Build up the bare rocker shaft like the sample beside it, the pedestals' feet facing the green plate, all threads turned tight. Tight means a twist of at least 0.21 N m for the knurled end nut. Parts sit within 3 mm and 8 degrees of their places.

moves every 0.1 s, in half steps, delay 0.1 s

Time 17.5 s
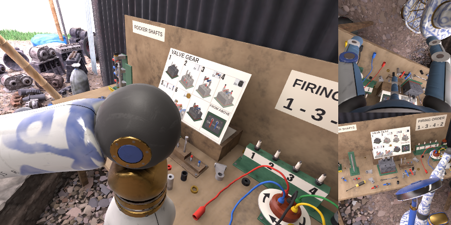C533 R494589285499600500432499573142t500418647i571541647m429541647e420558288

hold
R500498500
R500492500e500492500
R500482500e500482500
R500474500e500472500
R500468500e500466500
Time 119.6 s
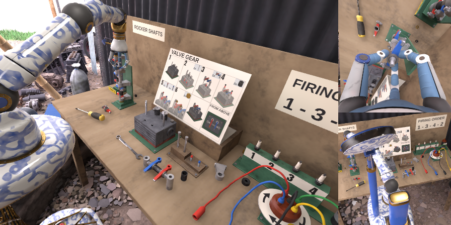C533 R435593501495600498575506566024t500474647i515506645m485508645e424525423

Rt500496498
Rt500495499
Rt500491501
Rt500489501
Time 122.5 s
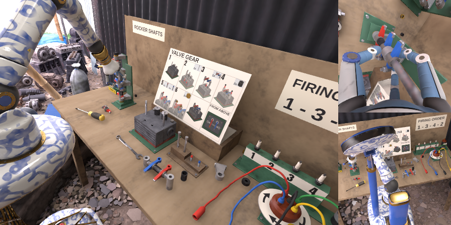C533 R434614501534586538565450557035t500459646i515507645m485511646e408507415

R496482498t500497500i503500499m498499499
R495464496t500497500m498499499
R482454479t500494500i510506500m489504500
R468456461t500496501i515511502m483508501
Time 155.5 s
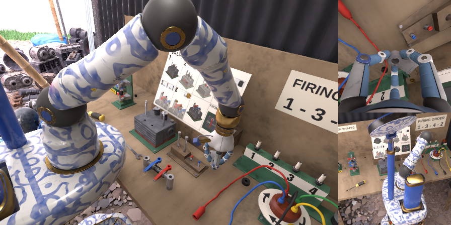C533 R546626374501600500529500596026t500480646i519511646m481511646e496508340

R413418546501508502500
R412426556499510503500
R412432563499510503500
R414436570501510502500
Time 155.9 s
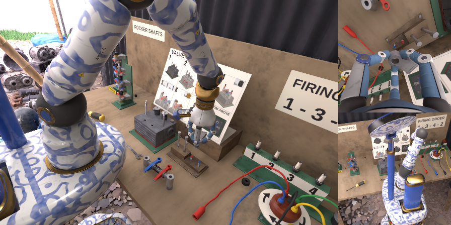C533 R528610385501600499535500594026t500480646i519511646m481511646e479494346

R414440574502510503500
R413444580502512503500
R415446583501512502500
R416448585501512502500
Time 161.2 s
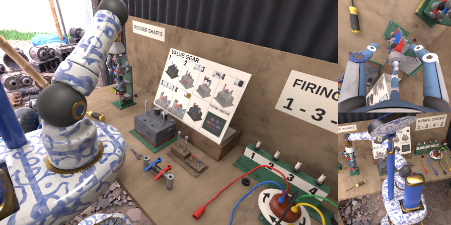C533 R434595499504600502569495572110t500432651i552531652m448531652e454519421

Rt500486496i519510495m481510495
hold
Rt500496498
Rt500498499
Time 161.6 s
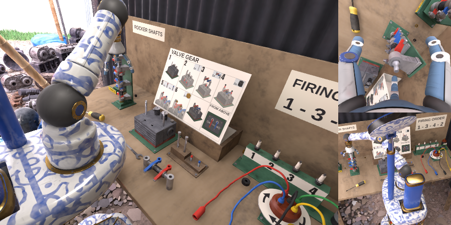C533 R434595499504600502569495572142t500419647i571541647m429540647e454519421

R500488500
R500470500
R500448500
R502432499
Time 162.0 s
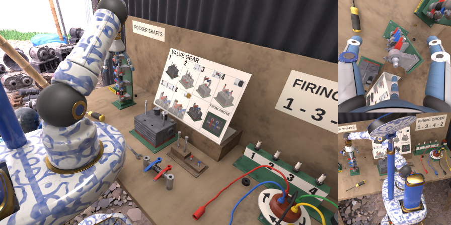C533 R434589500504600503569495572142t500417646i571541647m429540647e453518420

R519440481
R546472446
R559494433
R547500448e536466453
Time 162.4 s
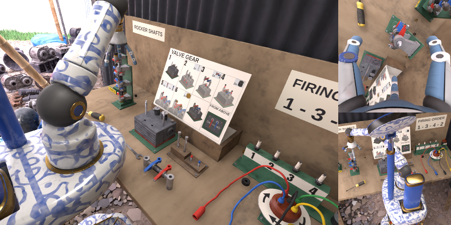C533 R442582491504600503569495572142t500417646i571541647m429540647e458508411

R524502475
R509502492
hold
hold
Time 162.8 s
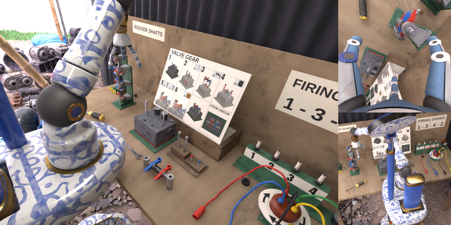C533 R445582488504600503569495572142t500417646i571541647m429540647e460507408

hold
Rt500507503i497499501m503499501
Rt500534510i485493506m514492506
Rt500566508i465483510m534480510
Rt500589491i454477508m543474508
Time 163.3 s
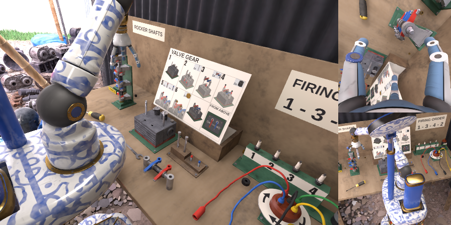C533 R445582488504600502569495572107t500450656i558535652m442533652e460507408

Rt500583474i457479503m541476503
Rt500552475i474487500m525485500
Rm512493499
Ri494497499m506497499
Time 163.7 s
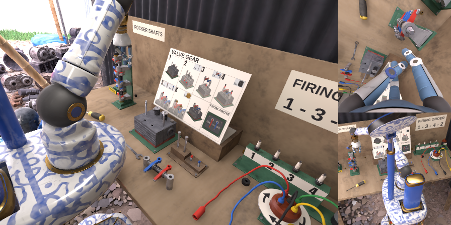C533 R445582488504600502569495572036t500531632i518515656m480511656e460507408

Rt500503498i494497499m505497499
R512500485500502500500
R530502462502504499500
R552502433503504501500
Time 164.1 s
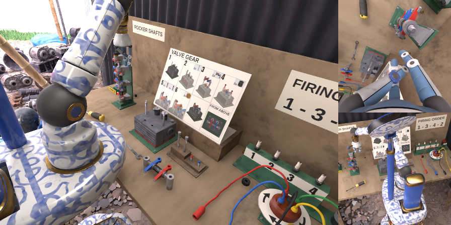C533 R448582484504600503570495571031t500534630i513513655m484508655e462504404

R570502412503506501500
R578504400503508501500e517448404
R581506396503510501500e507452403
R582506398503510501500e494458409
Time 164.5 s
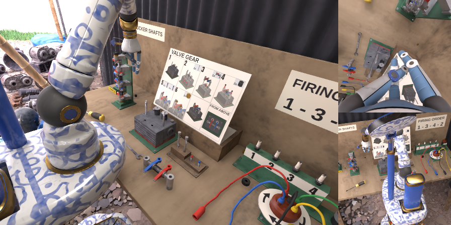C533 R463583465504600506574493567030t500534630i512512655m485508655e465493384

R582504398502510499500e481464415
R582504398502510499500e472468423
R583506399504512500500e466472432
R583506399504512500500
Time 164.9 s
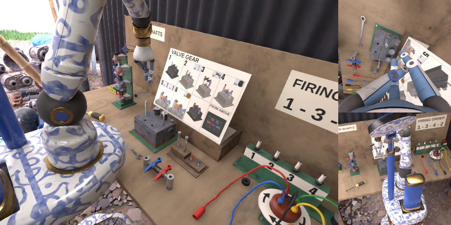C533 R481585443505599509579491561030t500534630i512512655m485508655e459486367

R583506399503512501500
R584504401503510501500
R585506400504512500500
R585506400503512498500
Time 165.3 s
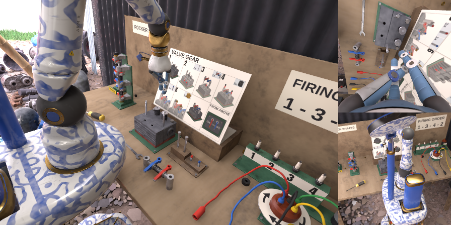C533 R498586422505599512584489553030t500534630i512512655m485508655e452483359

R585506400502510499500
R584506401503510501500
R585508400503510501500
R587508402503510501500
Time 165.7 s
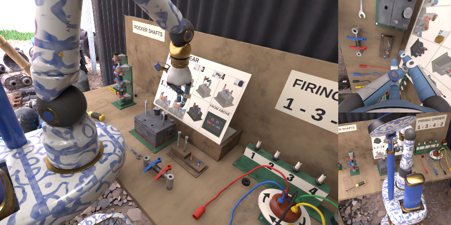C533 R516588402506599515588488546030t500534630i512512655m485508655e454483355

R588508403502510499500e546514464
R590508407502510499500
R593506407503510498500
R595508411502508499500
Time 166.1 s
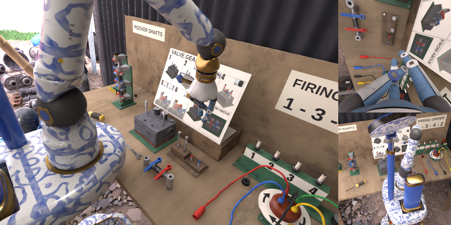C533 R535589382506598518591487540030t500534630i512512655m485508655e465487346

R598510416502504499500
R605514445501506497500
R612516485501510494500
R614520526504518495500
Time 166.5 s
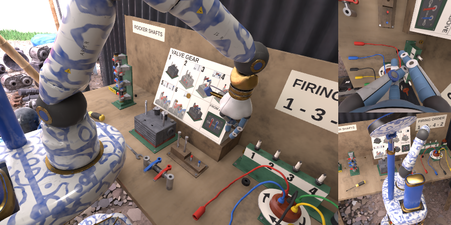C533 R557592370508598519593486535030t500534630i512512655m485508655e481496340

R615522550508526495500
R611526562512536500500e583570523
R609530566515544505500
R594532565514546507500
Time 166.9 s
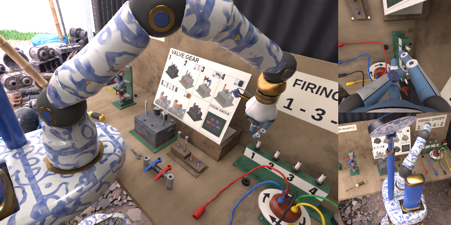C533 R581597381511596524598486510030t500534630i512512655m485508655e500511344

R574532564512544507500
R552530559509536506500
R537530550506526506500
R528532544505514504500
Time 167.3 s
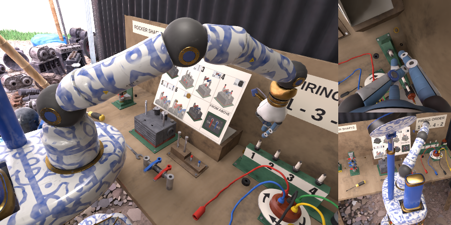C533 R593604392512596527598493484030t500534630i512512655m485508655e510525353

R520538539
R514546536500498500500
R507552533498494501500
R502556532498490501500
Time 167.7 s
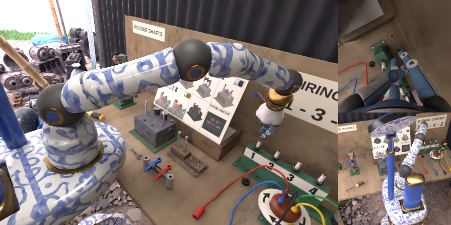C533 R597613399510596527598494484030t500534630i512512655m485508655e514536359

R496556531497486499500
R492556529496484500500
R490556528496482500500
R487556525496482500500
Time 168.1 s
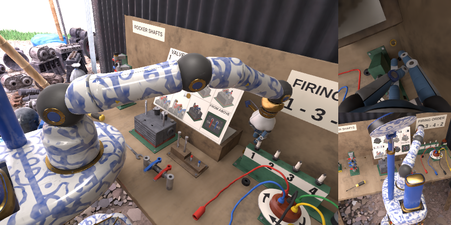C533 R595626405506597525600495495030t500534630i512512655m485508655e517544364

R486552523496482500500
R488544522496486500500
R490534518497490499500
R491524513500492500500
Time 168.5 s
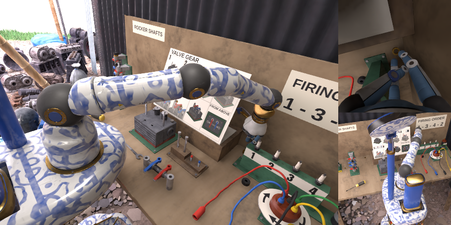C533 R592635410503597523600495506030t500534630i512512655m485508655e517551368

R494512506500496500500
R499506503
hold
R500500500
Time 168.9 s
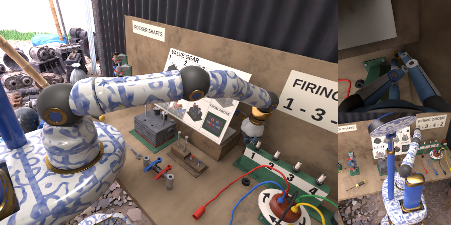C533 R592637411503597523600495508030t500534630i512512655m485508655e518552368

hold
hold
hold
R505508504500506500500
R510516508500514500500
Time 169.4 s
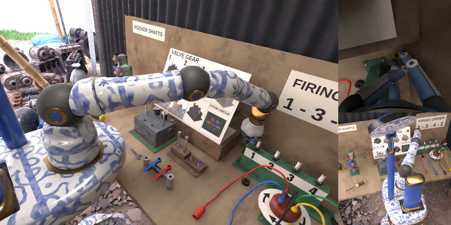C533 R592638411503597523600495506030t500534630i512512655m485508655e518553369

R513522509500518500500
R512524507500516500500
R505524504500510500500
R501520502
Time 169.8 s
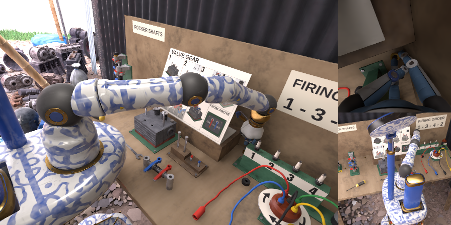C533 R594643412505597523600496495030t500534630i512512655m485508655e518559371

R503514501
R503510501i501500500
R500508500
Ri502501501
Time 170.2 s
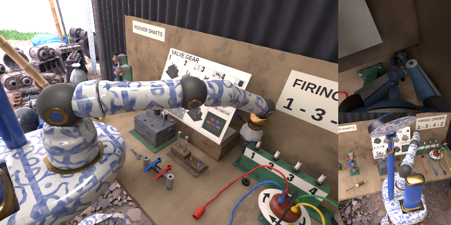C533 R595645412506597523600495495029t500534630i511511655m485508655e518561371

Ri502502501
hold
hold
hold
R495498503501502502500i499500500
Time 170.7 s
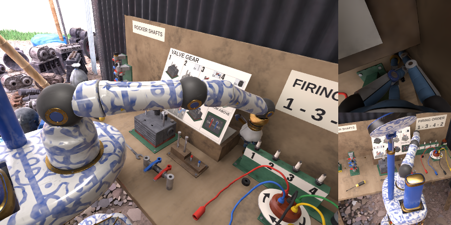C533 R595645412506597523600495495030t500534630i513513656m485508655e518561371

R490498506502502503500
R487498509504504507500
R485498510505508511500i501500500
R483500506506516513500i500500499
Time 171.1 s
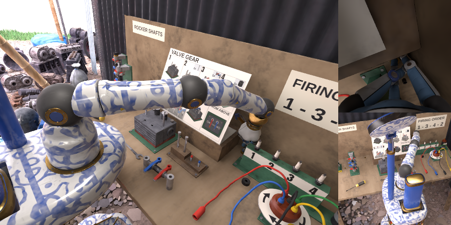C533 R592645414502597525600500491030t500534630i513513656m485508655e518560371

R482500505503522512500
R483498499502530511500
R482500495499536510500
R484498486497540507500
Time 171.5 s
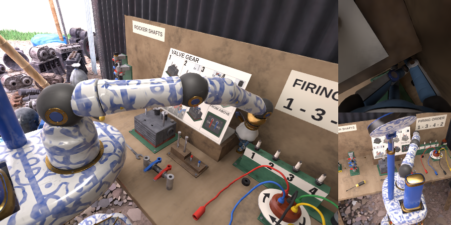C533 R588645414499597526595508471030t500534630i513512655m485508655e518556370

R485498484498540504500
R484498479497538502500
R485500476495538503500
R487500480495538503500e493468497
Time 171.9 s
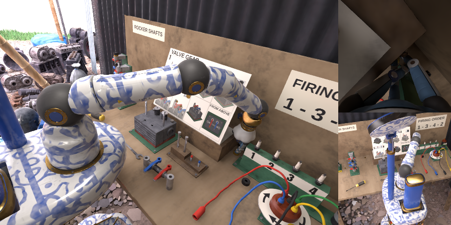C533 R585645410504597523583510445030t500534630i513513655m485508655e516545369

R490500480494540506500
R489500483495540508500
R490500485495540508500
R488500484495538508500
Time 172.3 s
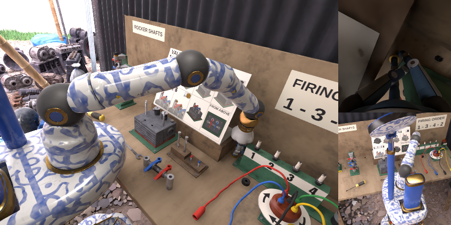C533 R583645406505598518563511423030t500534630i513513655m485508655e515541370

R486500483494534509500
R484500482492520510500
R480500480494504509500
R477500479498488508500
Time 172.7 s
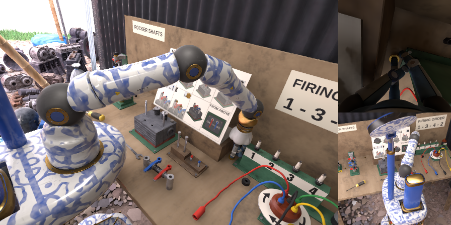C533 R579645402502599513549510414030t500534630i513513655m485508655e514539371

R478500476502476506500
R481500474503468505500
R482500476506462501500
R485498476506460498500
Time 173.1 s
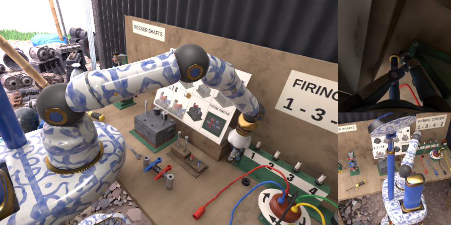C533 R575645397496599515566514426030t500534630i513513655m485508655e514537366

R485500476506460498500
R481500474505462497500
R479502471502470496500
R476502466499494498500
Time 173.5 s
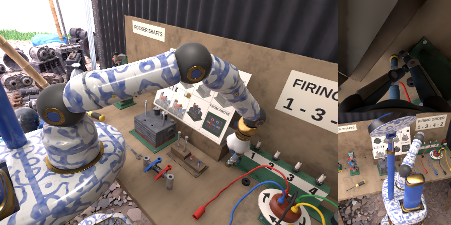C533 R571645392494598517584514447030t500534630i513513655m485508655e514534359

R473504465494516502500
R473502470491530501500
R474502474490538499500
R475500476492542498500
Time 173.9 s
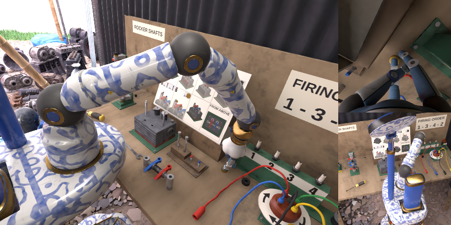C533 R566646385497599512573511432030t500534630i513513655m485508655e511528359

R473500477493540500500
R470496476493538500500
R473490477493534497500
R481474486496520498500
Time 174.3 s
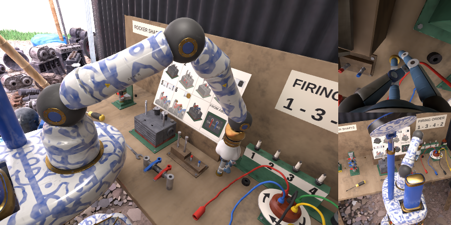C533 R560645380501600508551506414030t500534630i513513655m485508655e507522362

R492462495498508501500
R499466498e488482493
R503480501
R500492500
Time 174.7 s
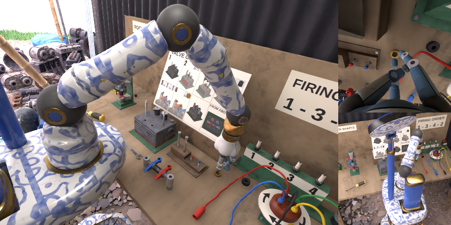C533 R559639379501600507548506412030t500534630i513513655m485508655e504517362

R501496502
hold
hold
hold
R509492492506488498500
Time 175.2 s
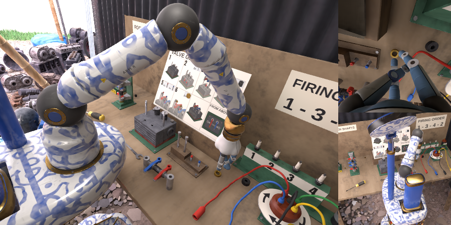C533 R559639379501600507548506412030t500534630i513513655m485508655e504517362

R517484486509476496500
R522480483512456492500
R520480487510436489500
R519484493506426487500
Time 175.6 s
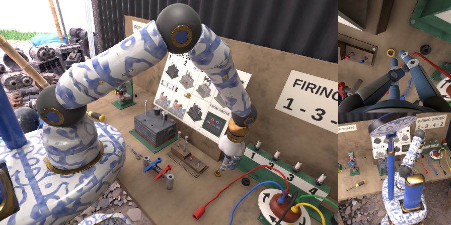C533 R563636377502599514568509427030t500534630i513513655m485508655e505517352

R516488499499426487500
R515494505491426487500
R517498508487426487500
R521502510485426491500
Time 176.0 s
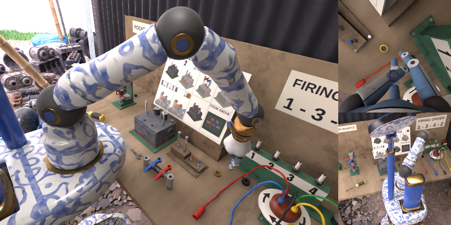C533 R566633377504599514596500473030t500534630i513513655m485508655e506519349

R525504513480428494500
R528508510476428496500e520530523
R530510507476428499500
R534514494474432505500
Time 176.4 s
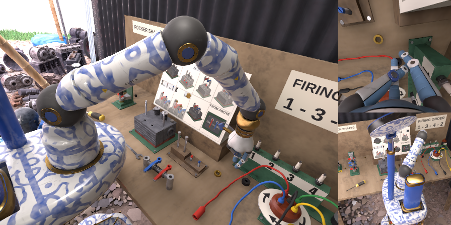C533 R572635379504600501596496527030t500534630i513513655m485508655e510525353

R536516486474438507500
R531516478477454508500
R523514473481470507500
R512510478489484505500
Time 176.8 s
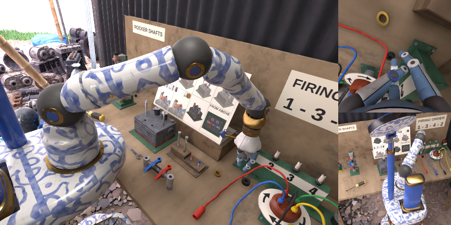C533 R579638375501599485578508562030t500534630i513513655m485508655e514535358

R506506487494492502500
R501500494497498499500
hold
hold
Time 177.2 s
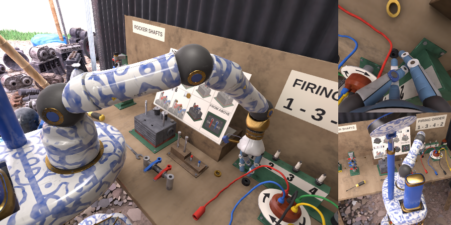C533 R580639372500598481574512566030t500534630i513513655m485508655e514536358

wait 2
R500510496
R499520491
R498524489
R497522492
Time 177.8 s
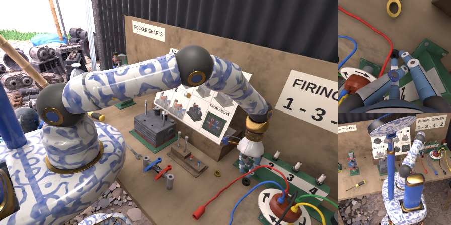C533 R580642371500598481575512566030t500534630i513513655m485508655e515537358

R498518497
R499512498
R500506500498500501500
hold
